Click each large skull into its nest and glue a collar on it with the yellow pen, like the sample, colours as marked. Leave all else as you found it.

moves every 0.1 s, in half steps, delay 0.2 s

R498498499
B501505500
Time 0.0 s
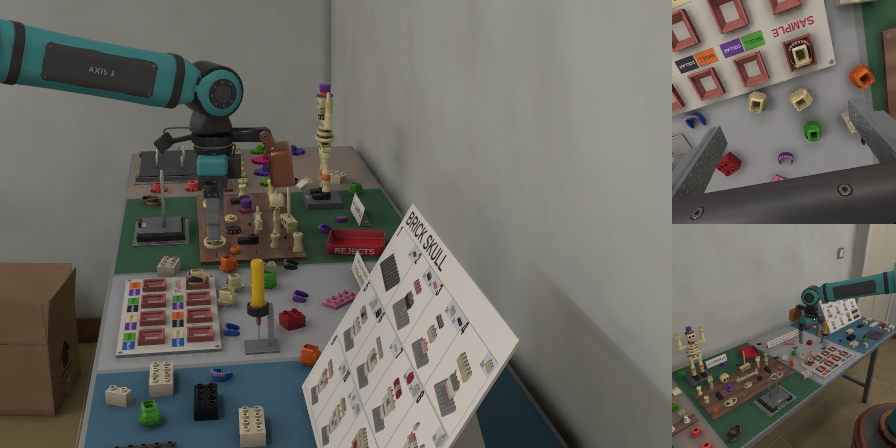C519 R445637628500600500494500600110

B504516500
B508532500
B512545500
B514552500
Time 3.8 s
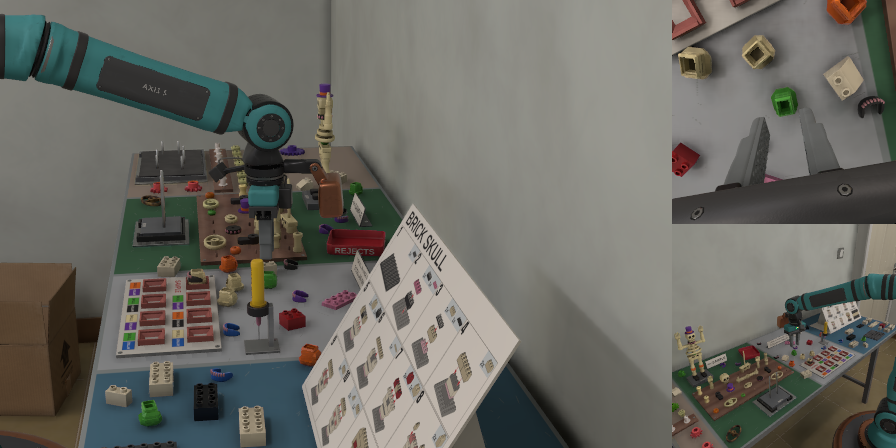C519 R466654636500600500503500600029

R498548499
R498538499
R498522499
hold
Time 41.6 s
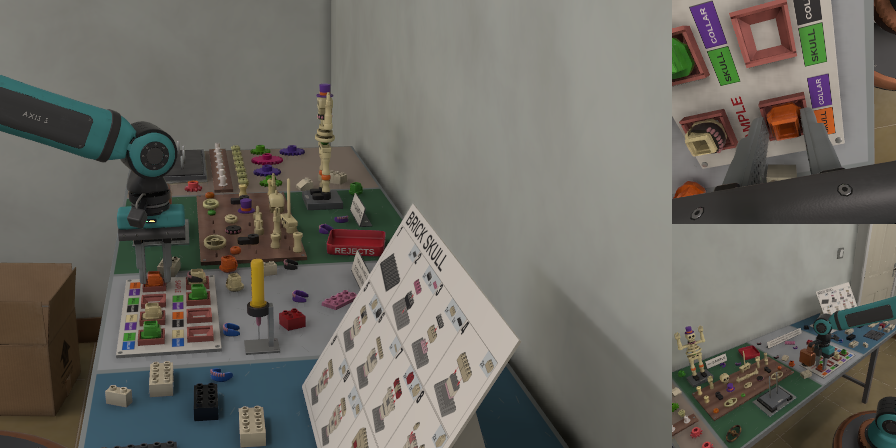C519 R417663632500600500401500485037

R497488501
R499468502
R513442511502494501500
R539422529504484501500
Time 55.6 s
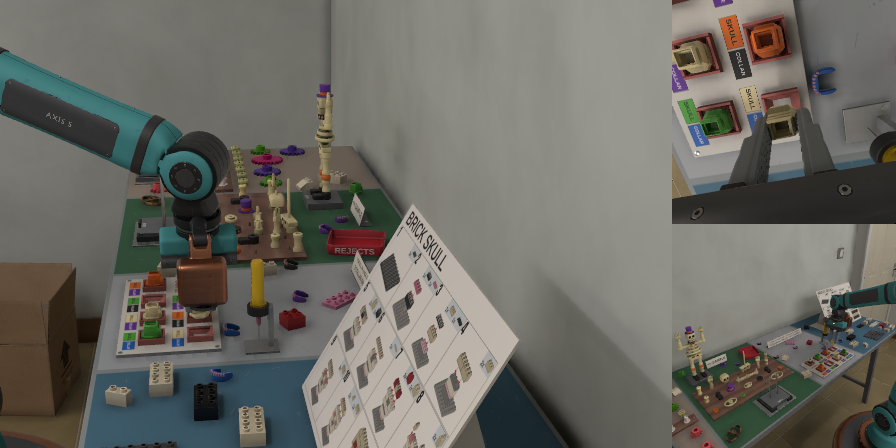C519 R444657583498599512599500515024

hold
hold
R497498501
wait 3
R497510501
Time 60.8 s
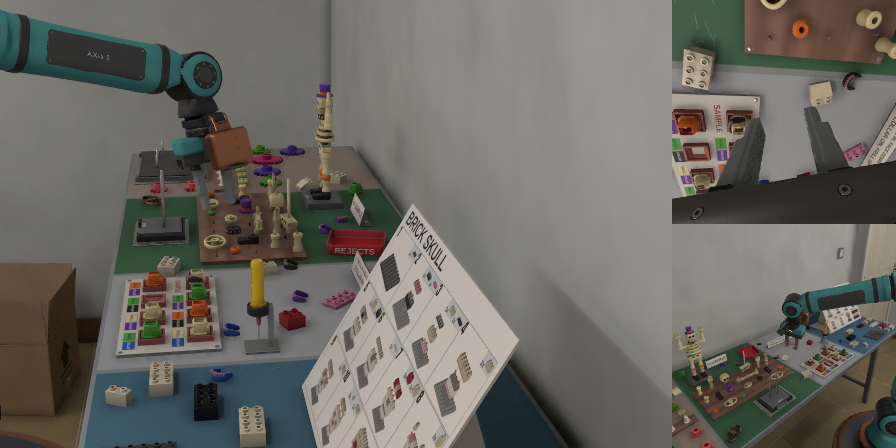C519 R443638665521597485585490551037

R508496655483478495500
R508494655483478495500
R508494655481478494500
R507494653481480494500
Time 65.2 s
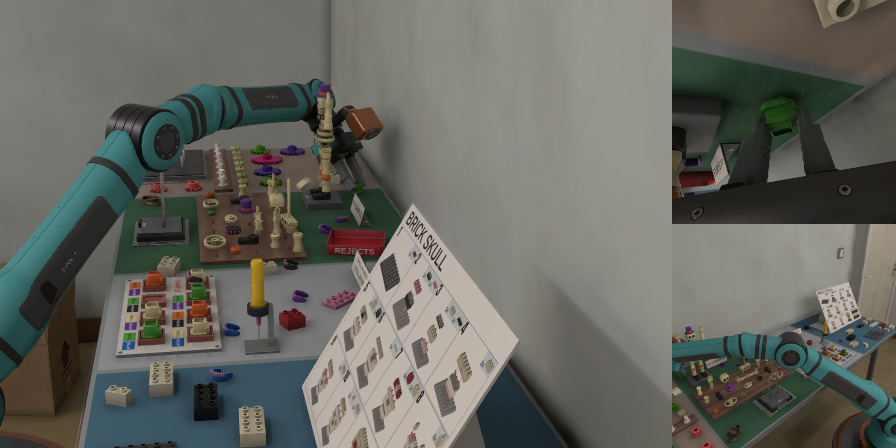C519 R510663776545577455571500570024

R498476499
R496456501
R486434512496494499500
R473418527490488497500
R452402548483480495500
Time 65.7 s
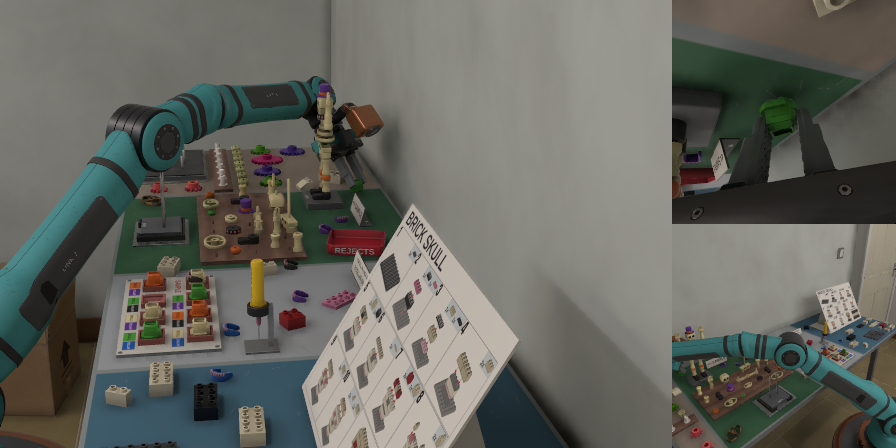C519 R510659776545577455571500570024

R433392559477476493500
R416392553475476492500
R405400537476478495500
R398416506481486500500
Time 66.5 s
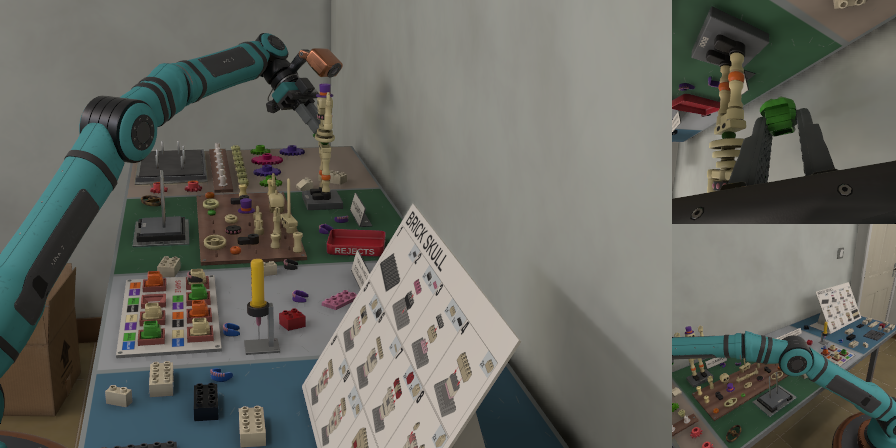C519 R484630785556566450556514582024

R406486366504516508500
R420498355506518506500
R430504350510520503500
R437508346510522501500
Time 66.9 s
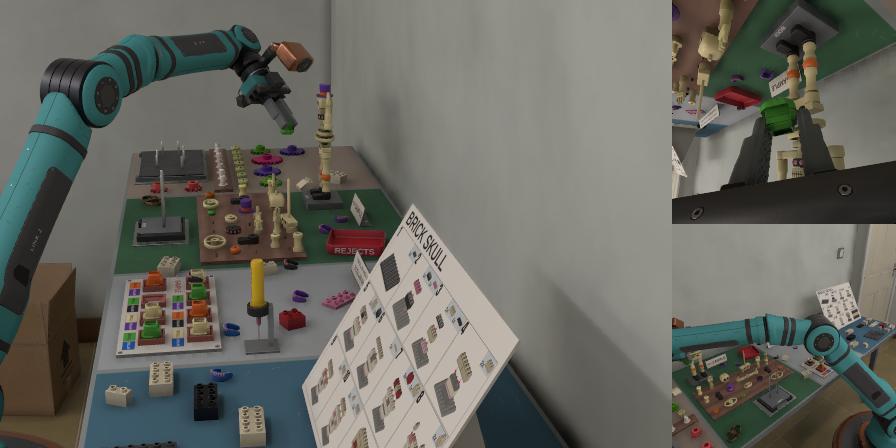C519 R467626765550568447561516578024

R442510344508522500500
R446514345508522500500
R448516345509522499500
R450518344509522499500
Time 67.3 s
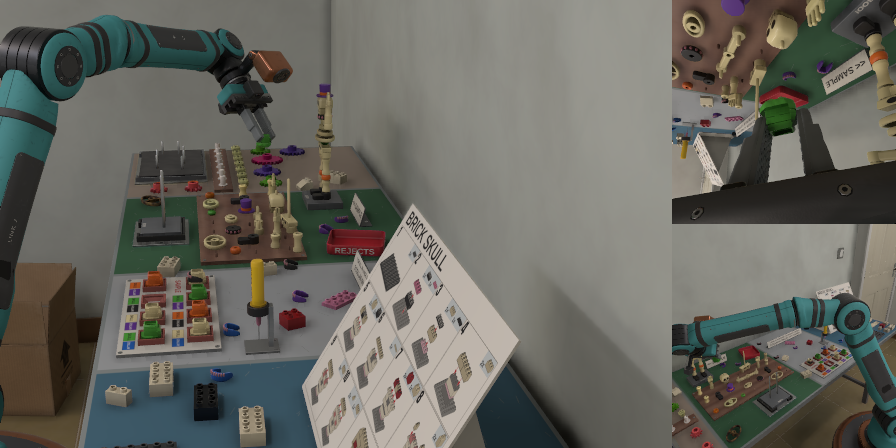C519 R457628739543571445570512571024

R450520344506522500500
R450520344506522500500
R450522344506522500500
R450522344506522500500
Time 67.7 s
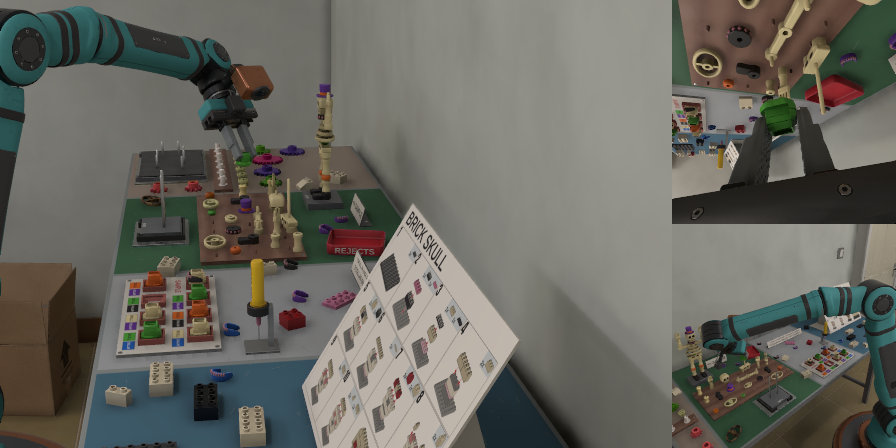C519 R449632712537573443578509562024

R452522345504522499500
R452522345504524499500
R454522345504524499500
R454524345505522497500
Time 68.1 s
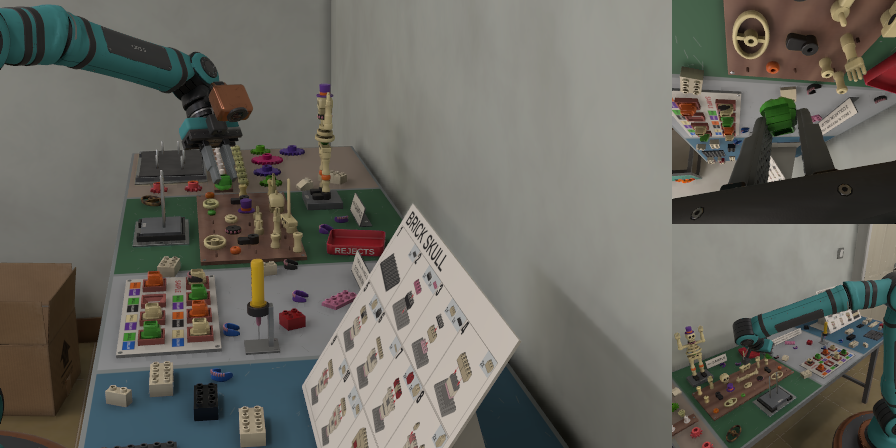C519 R441636685530575441586506551024

R454526345503522497500
R454530345503522497500
R456532346503522497500
R455536348503524497500
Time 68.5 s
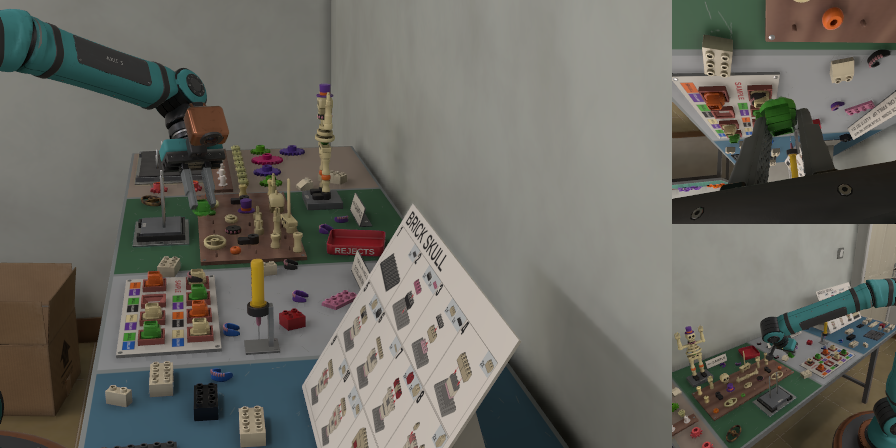C519 R433641658523577440592504539024

R457540350501524496500
R457546357501522496500
R460548368501520498500
R466544395501516498500
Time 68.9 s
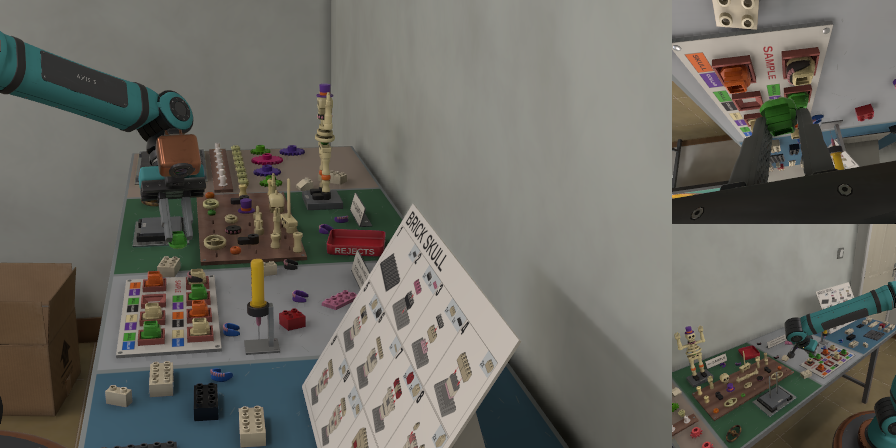C519 R426648632515578439597501526024

R475534425501514498500
R488520458
hold
hold
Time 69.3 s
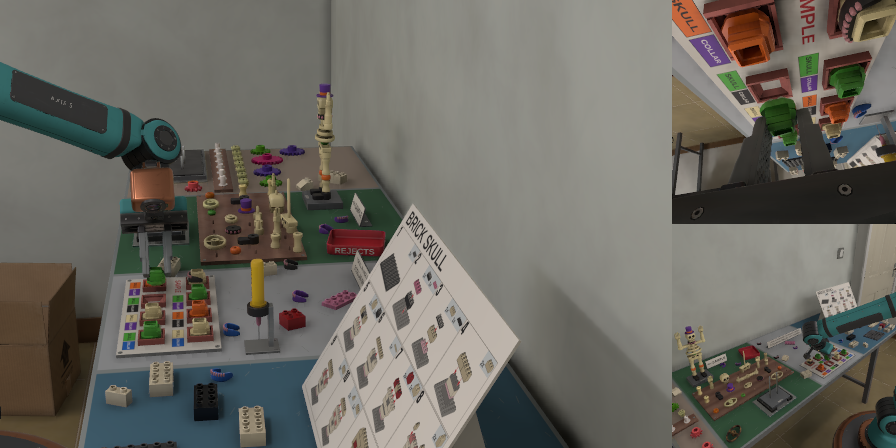C519 R420656614510578438599500516024

hold
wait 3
R497510501498502499500
R496524501
R496534501
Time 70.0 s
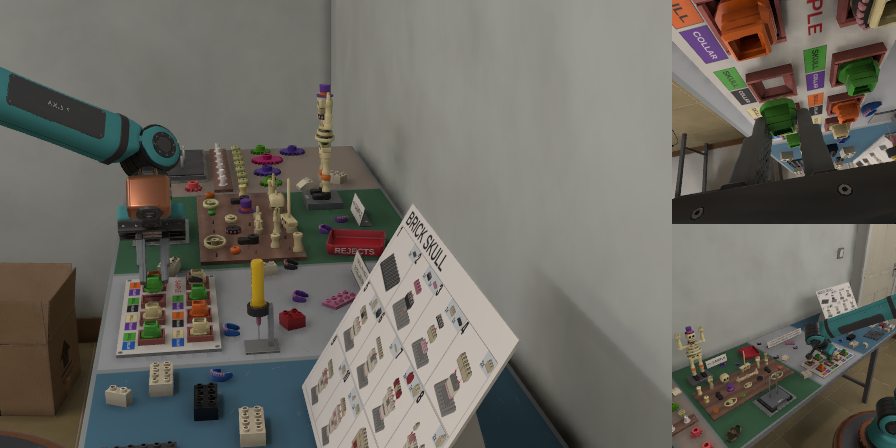C519 R420656613510578438599500515024

R498534499
R499530496
R500526494
R499524491
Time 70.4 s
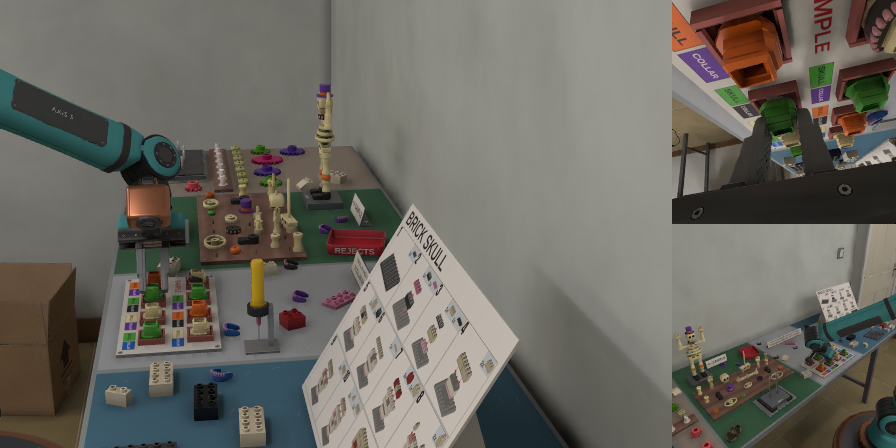C519 R420662613510577437599500515024

hold
R500518494
R499510496
R499502497
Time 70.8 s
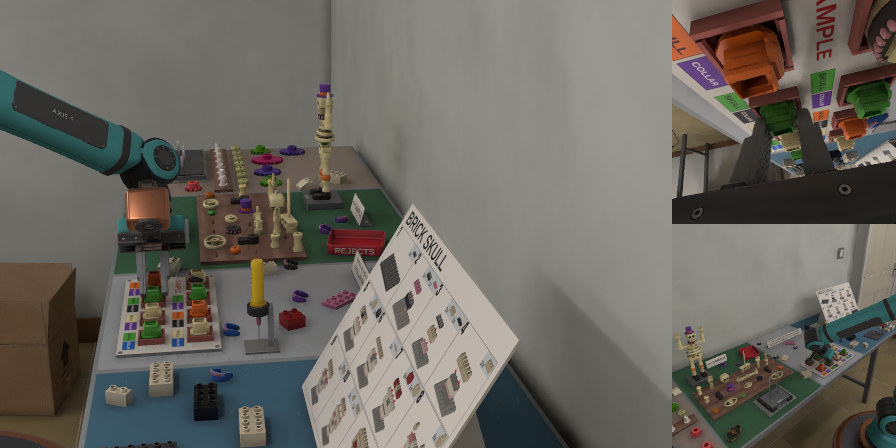C519 R420662613510577437599499515024

R498496499
R498494499
hold
hold
R498494499501500503510
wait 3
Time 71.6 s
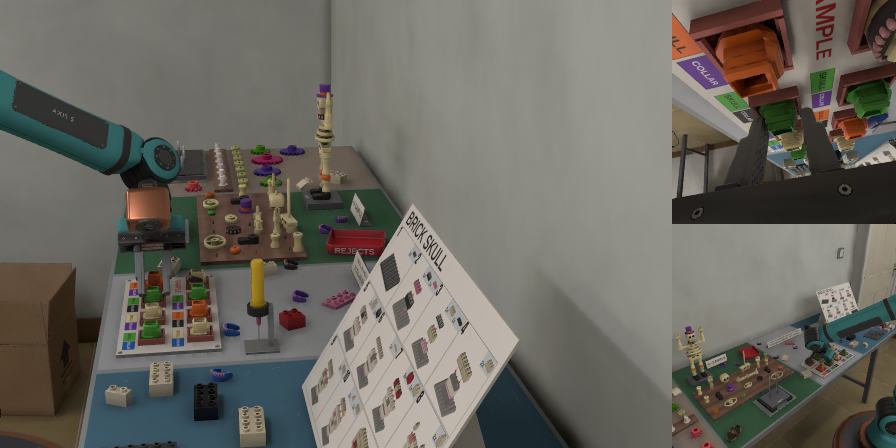C519 R420661613510577437599500515034

R498496499
R498482499
R501462498
R510434488504500499500
R524412478510500501500
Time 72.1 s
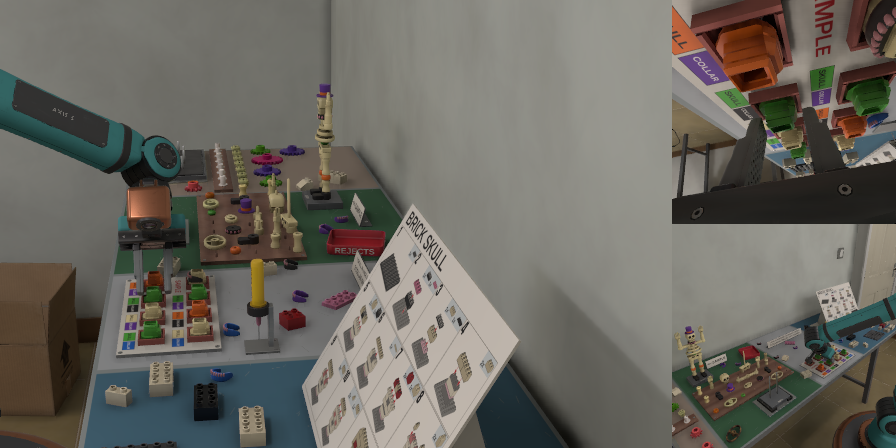C519 R420660613509577437599500515034

R540396464522498505500
R554392456531496508500
R565400447537496508500
R571412440540494506500
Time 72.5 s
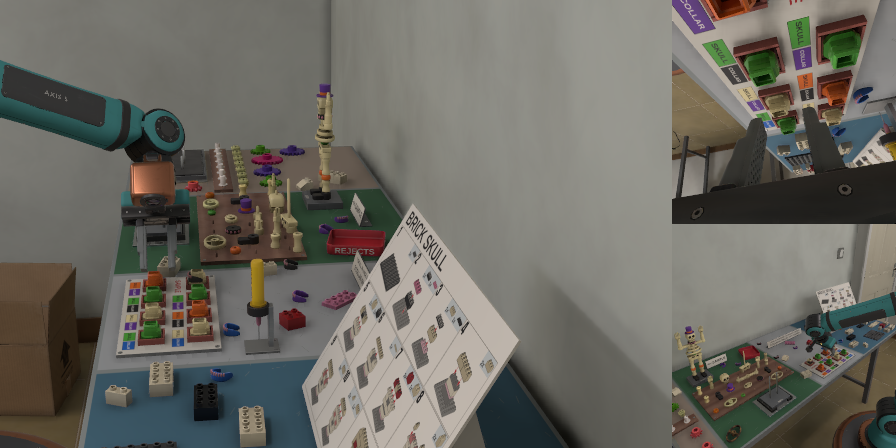C519 R425645609508583444599501515034

R578434432540494506500
R585452428538494506500
R591470424538496506500
R596484421539496504500
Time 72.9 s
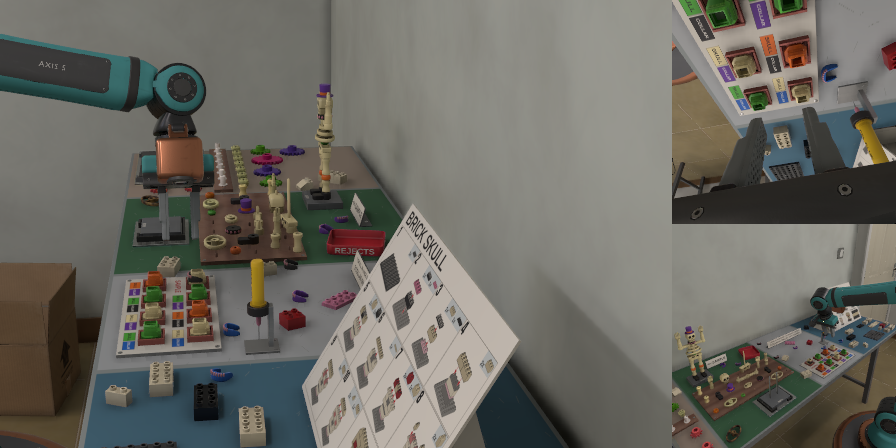C519 R438631599504594466598502519034

R597494417539494504500
R595498419535494503500
R584500426529496503500
R567500441
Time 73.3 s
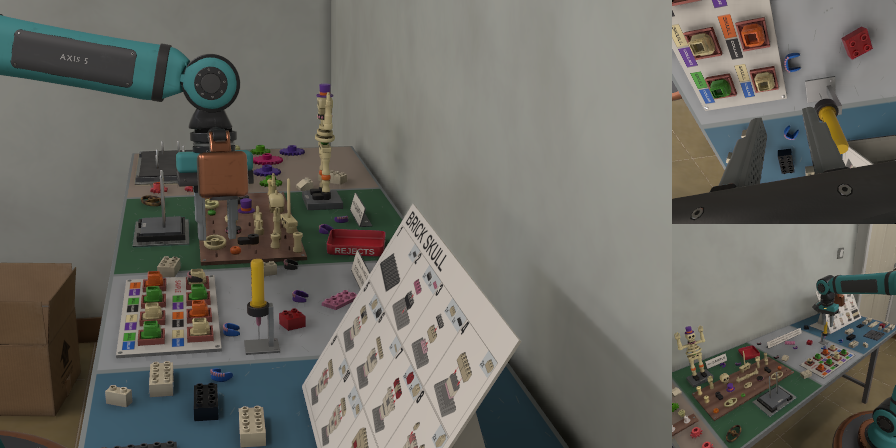C519 R454629586501599489597501522034

R542498461508500500500
R521498481
hold
hold
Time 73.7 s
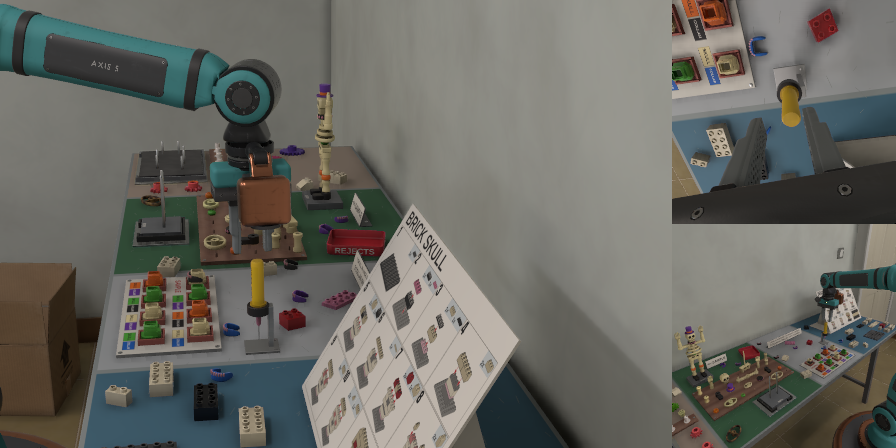C519 R465629576500600500597500524034

R498498499
hold
R498506499
R499520502
R499540504500498500500
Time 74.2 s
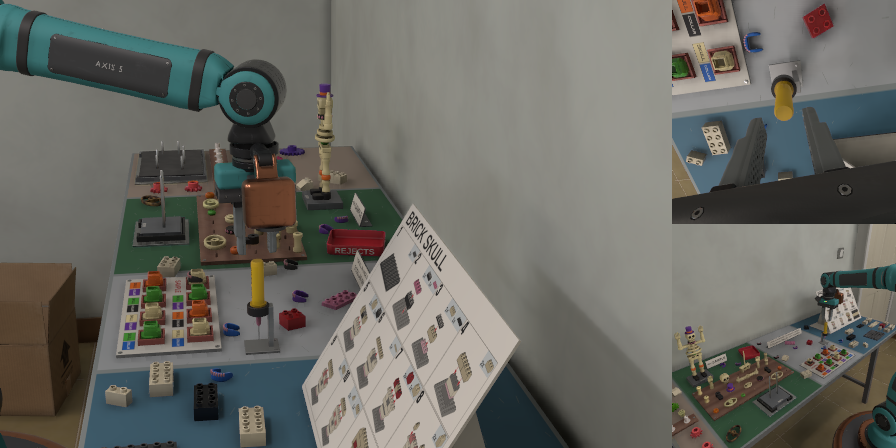C519 R466629576500600500597500523034

R499558504
R497568501
R497568501
R498560499
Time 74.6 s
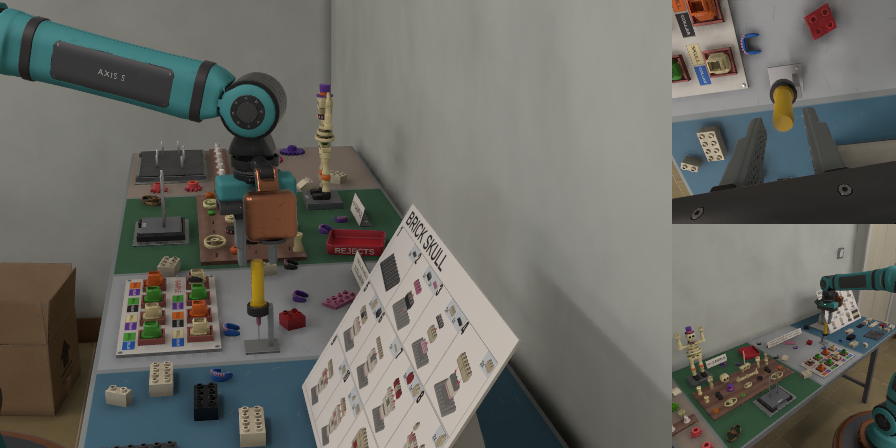C519 R466636576500600500597500524034

R498548499
R498534499
R497518501
hold
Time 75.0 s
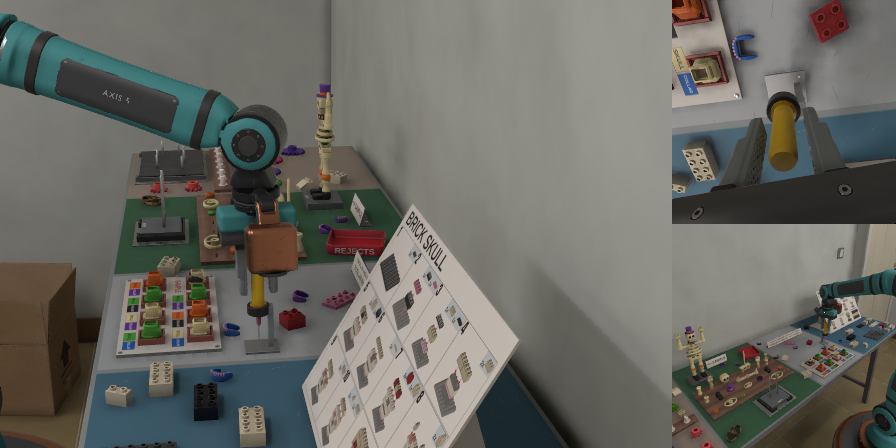C519 R466647576500600500597500524034

hold
hold
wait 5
R499498502500500500495
hold
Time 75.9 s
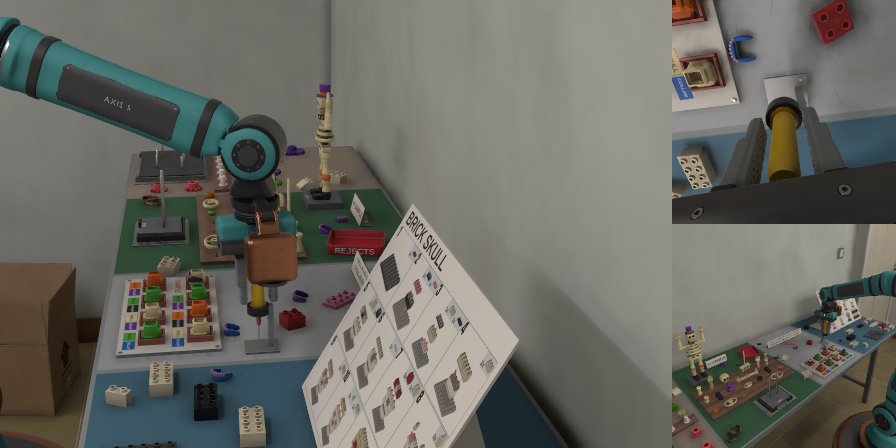C519 R466648576500600500597500524034

R497498501500500500495
hold
R498496499500500500495
hold
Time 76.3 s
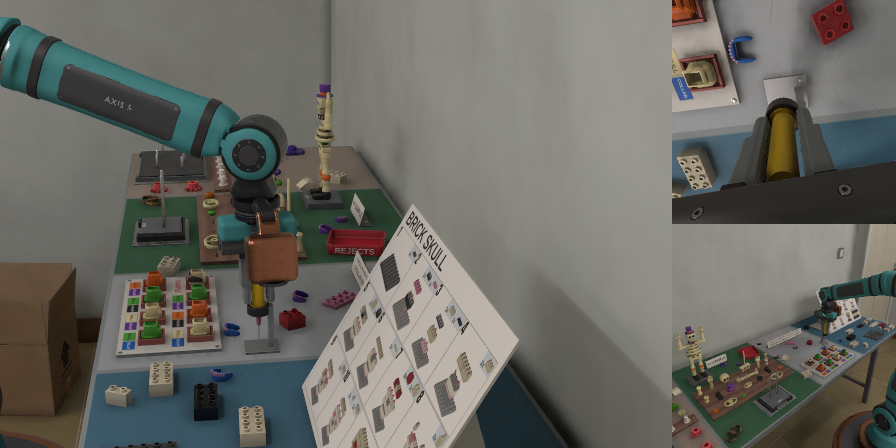C519 R466649576500600500597500524024

R500498500500500500495
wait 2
R497498501
R497490501
R497474501
R498450499
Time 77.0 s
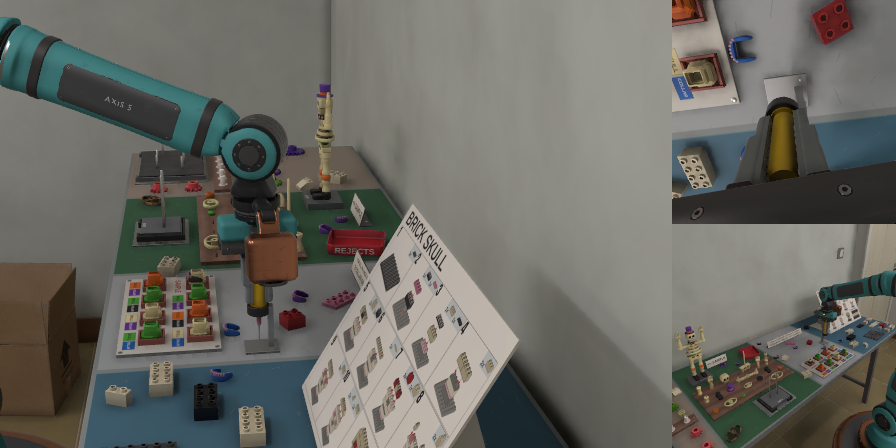C519 R466648576500600500597500524018

R498430499
R498416499
R497410501
R495410503
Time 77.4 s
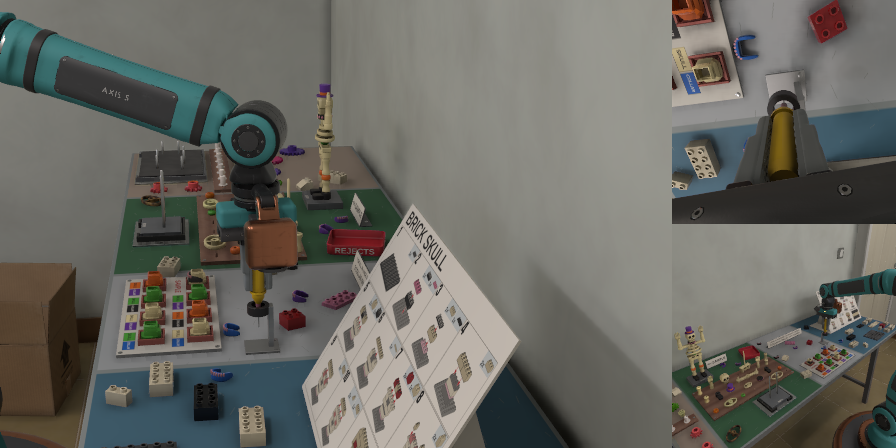C519 R466640576500600500597500524018

R489416507
R472432523
R441458549
R413490569
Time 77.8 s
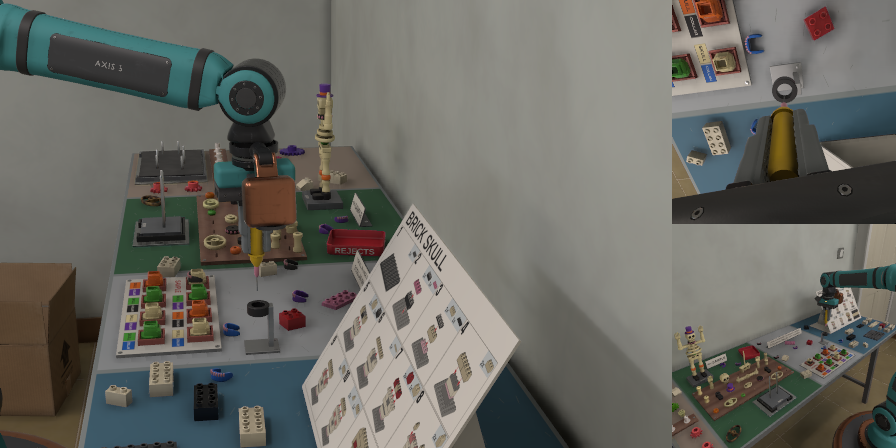C519 R465625577500600500597500524018

R398522583
R402552578
R418578567
R438586550
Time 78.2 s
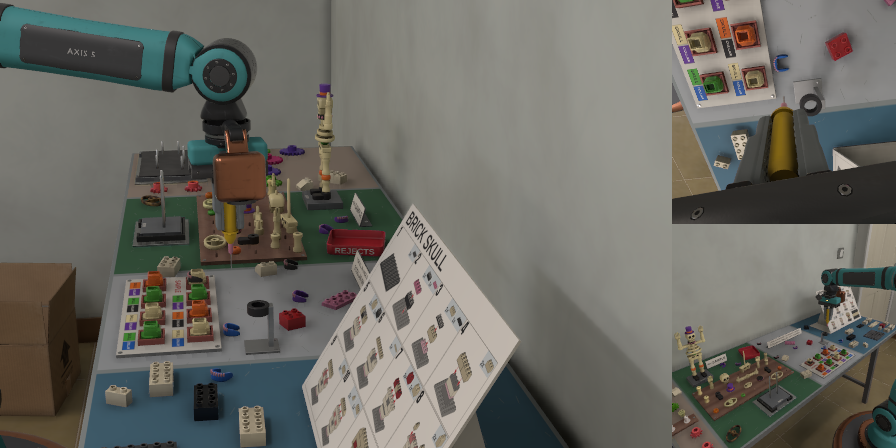C519 R451624588500600499597500524018

R460576534
R475552519
R487528508
hold
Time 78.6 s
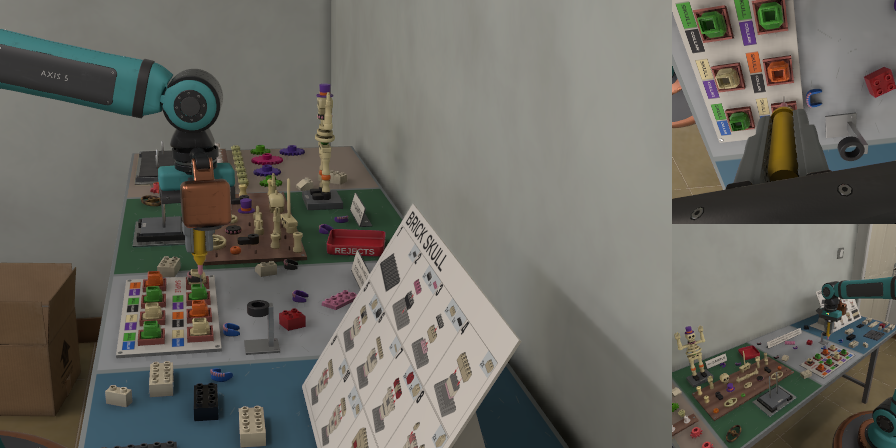C519 R441638597500600499597500524018

hold
hold
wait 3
R498506499500502500500
R499516497
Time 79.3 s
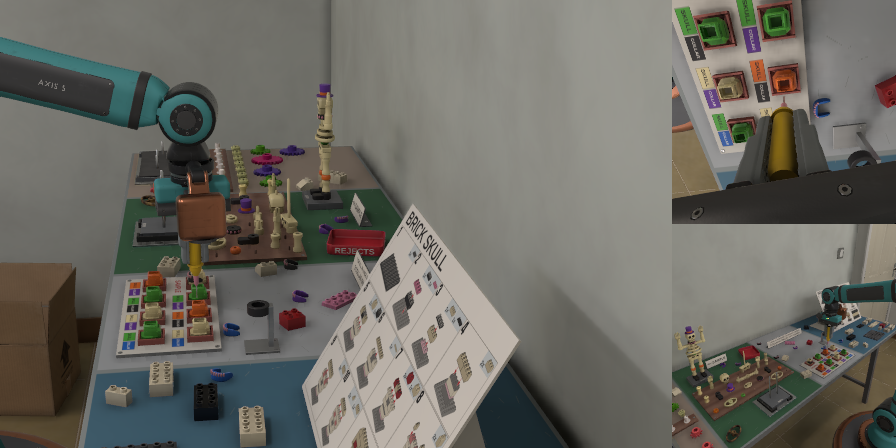C519 R440641597500600500597500524018

R499528497
R498532499
R498528499
R498520499
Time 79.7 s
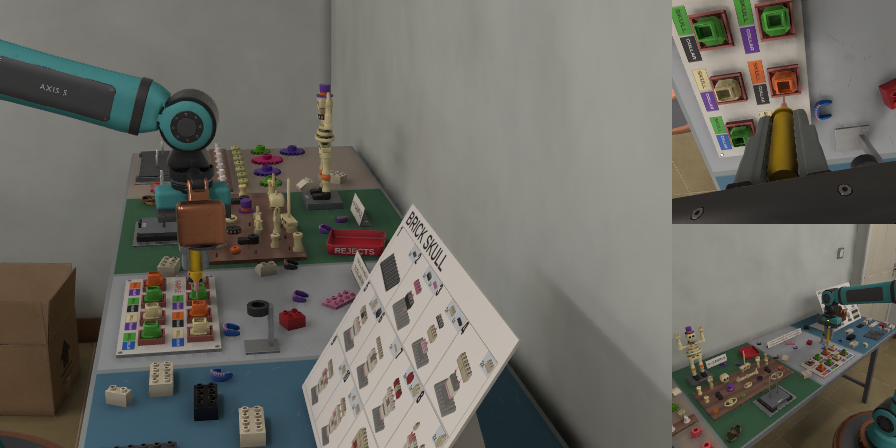C519 R440645597500600500597500523018

hold
R498500499
R498484499
R498468499
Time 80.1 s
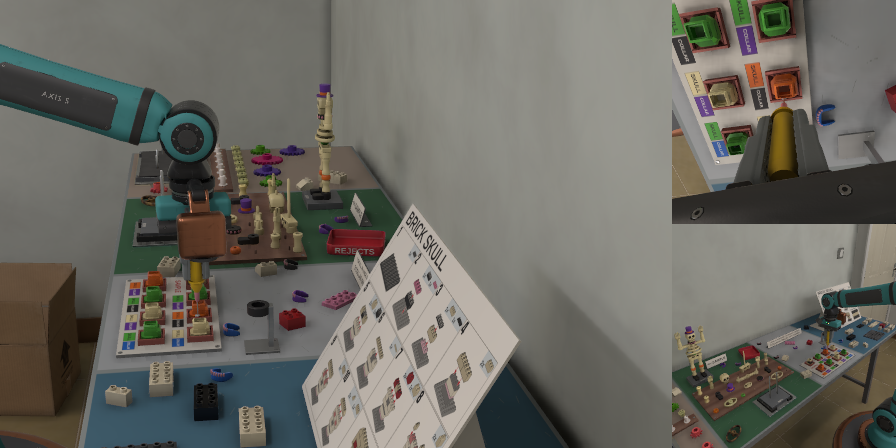C519 R440648597500600500597500523018

R498456499
R497454501
R496464513
R495478528
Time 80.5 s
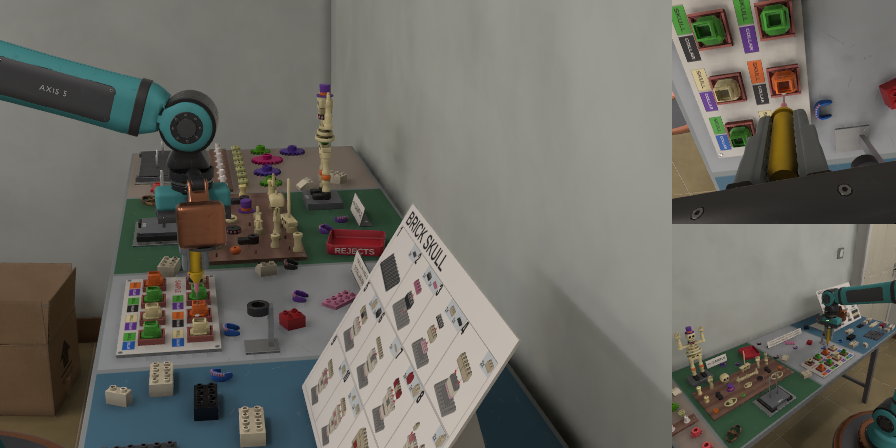C519 R440642597500600500597500523018

R493492536
R494502534
R495516522
R497528510
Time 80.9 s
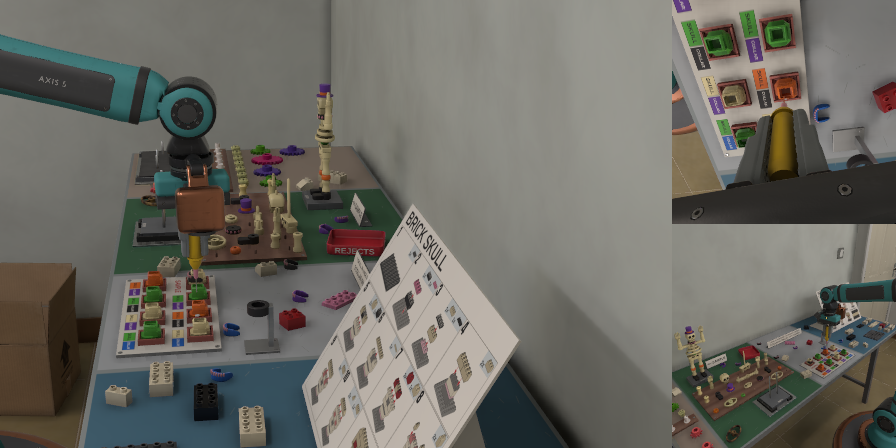C519 R439639602500600499597500523018

R497536501
R499538497
R499528497
R499518497
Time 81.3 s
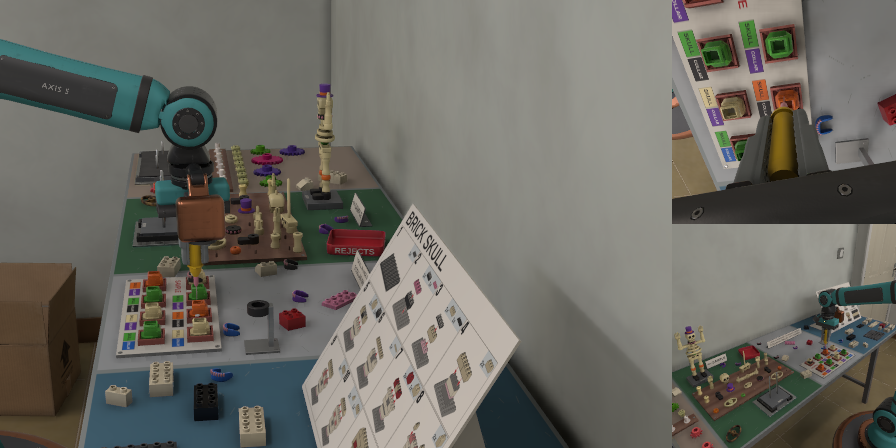C519 R439645603500600500597500523018

hold
R498500499
R498490499
R496480505
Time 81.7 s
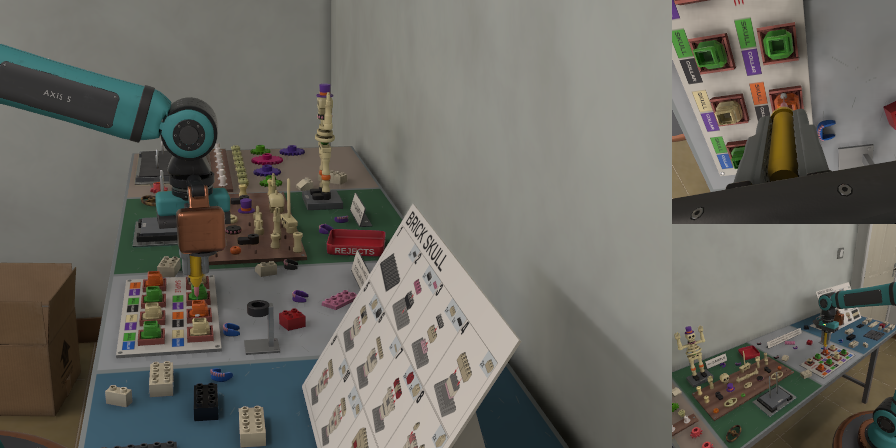C519 R439648603500600500597500523018

R494476527
R490476551
R491486562
R490496558
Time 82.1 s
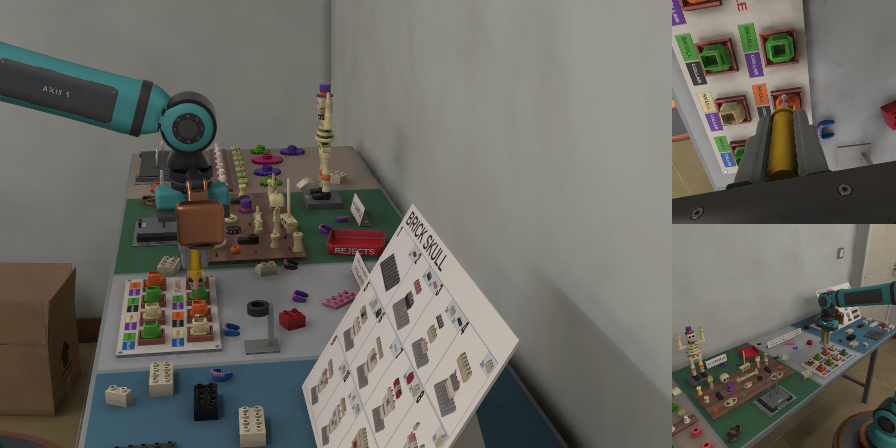C519 R439645607500600499597500523018

R492508537
R494516519
R498518506
R500516500
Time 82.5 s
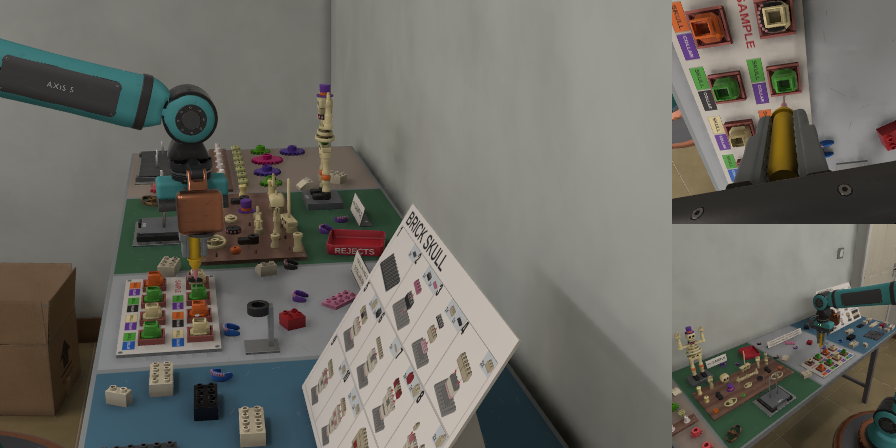C519 R437645614500600499597500523018

hold
R498500499
R496484499
R496468499
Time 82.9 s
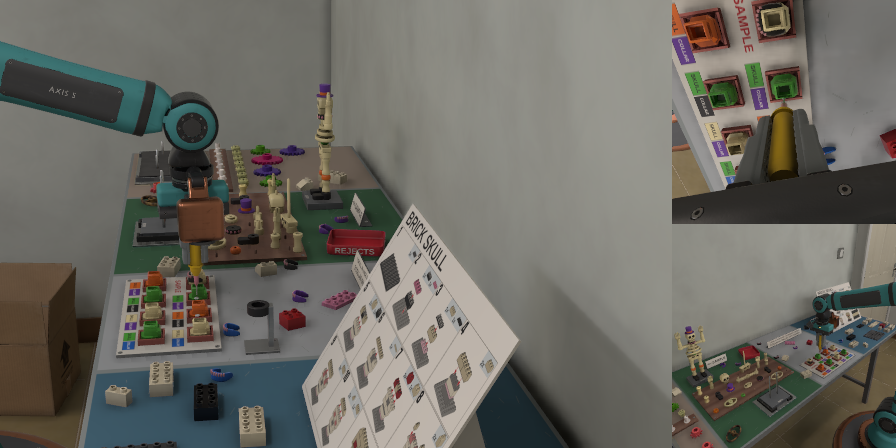C519 R438648614500600500597500523018

R498456499
R499454502
R498464514
R494478525
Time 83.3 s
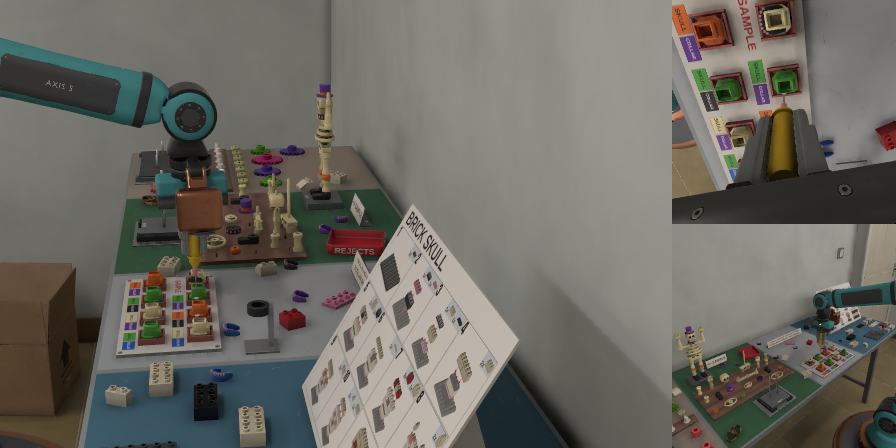C519 R437642614500600500597500523018

R494492534
R494502534
R495516524
R497528510
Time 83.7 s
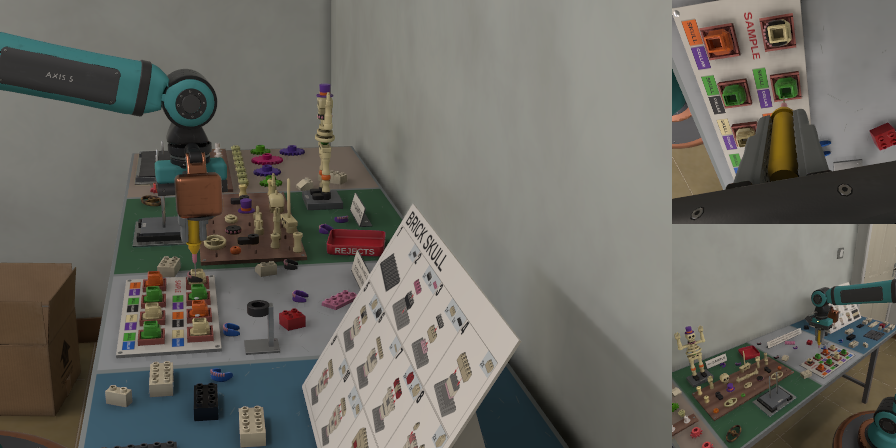C519 R437639619500600499597500523018

R498536499
R499536497
R499528497
R498518499
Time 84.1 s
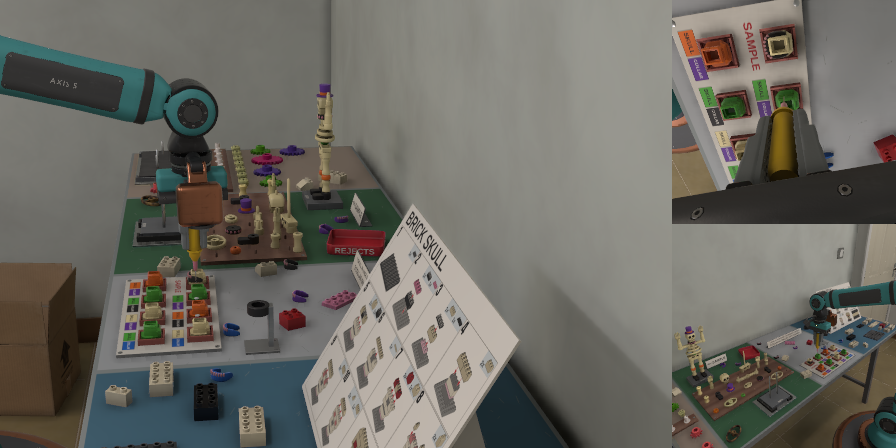C519 R437645620500600500597500523018

hold
R498502499
hold
hold
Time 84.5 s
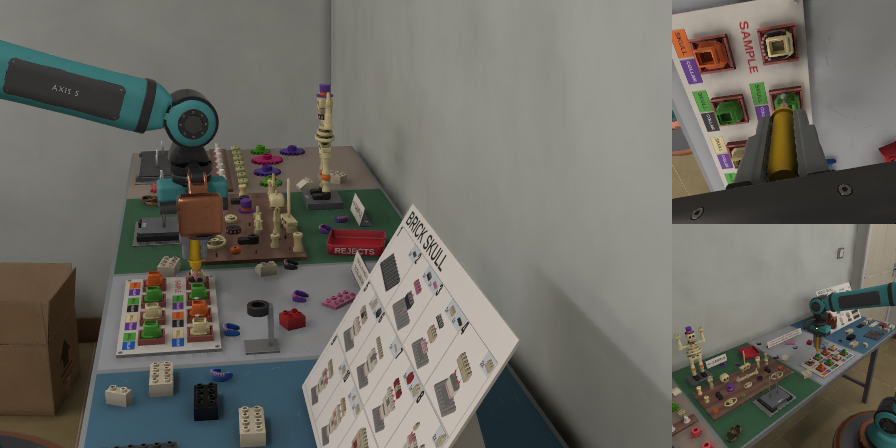C519 R437648620500600500597500523018

hold
R498482499
R498466499
R497454501
R495454503
R474464517
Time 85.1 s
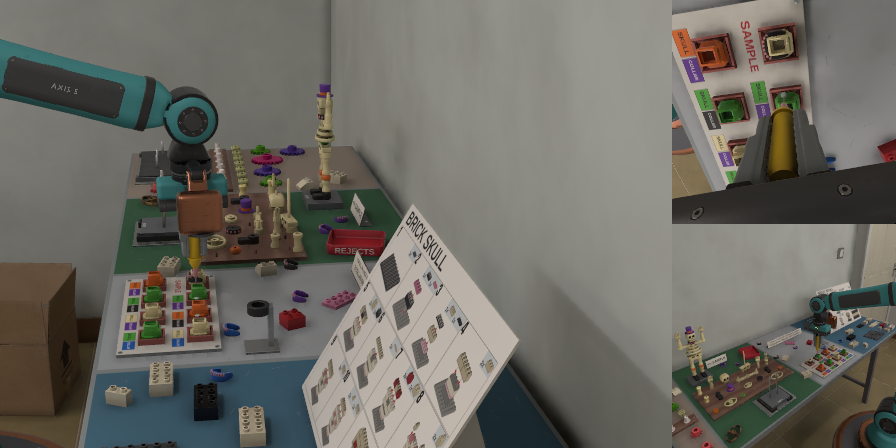C519 R437645620500600500597500523018

R453476531
R434488544
R428494549
R431498547
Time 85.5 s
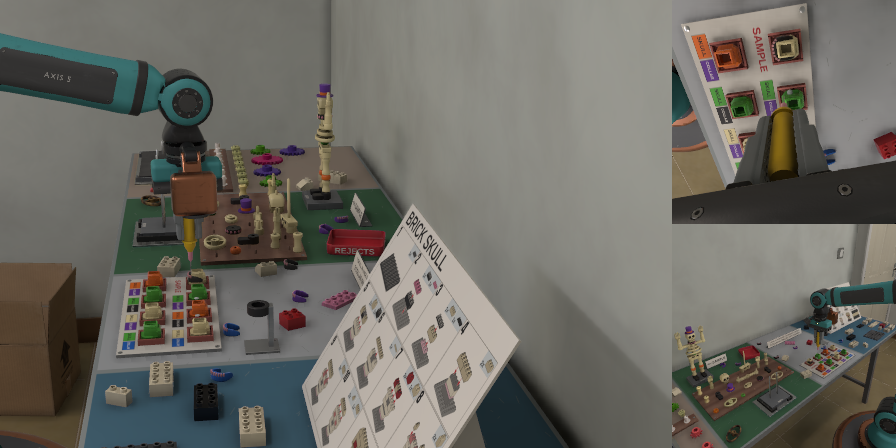C519 R432639623500600499597500523018

R436500545
R444502537
R455506530
R471516518
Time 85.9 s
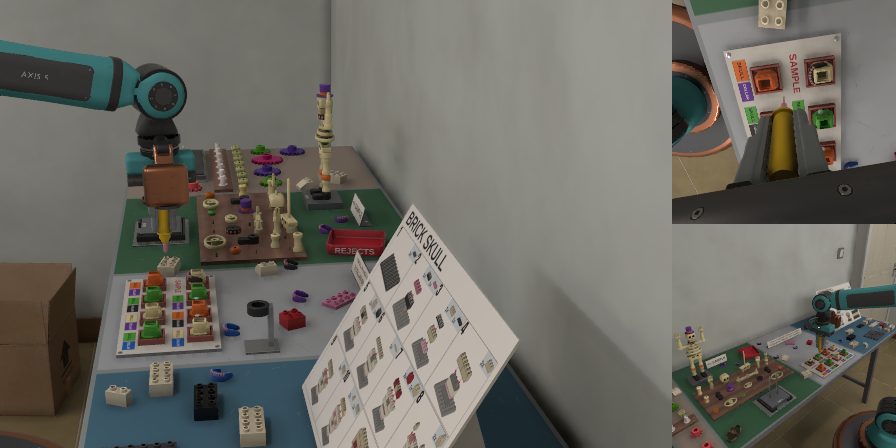C519 R420639632500600499597500523018

R484528510
R494536505
R497538501
R498530499
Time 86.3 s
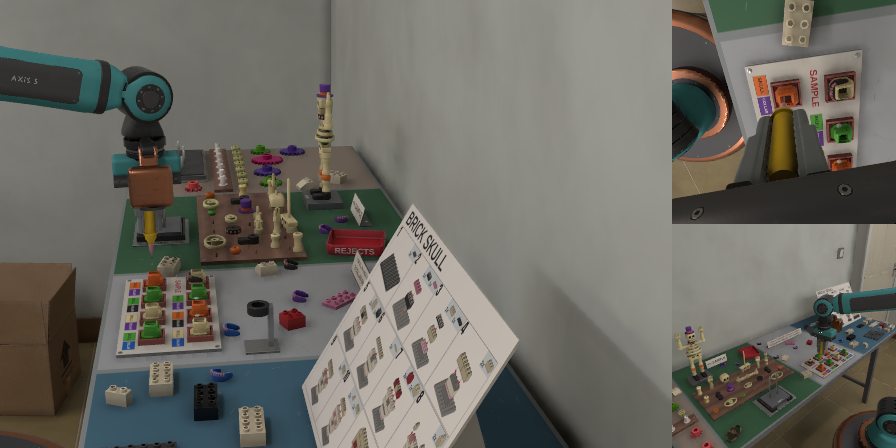C519 R416642635500600500597500523018

R499518497
hold
R498498499
R497482501
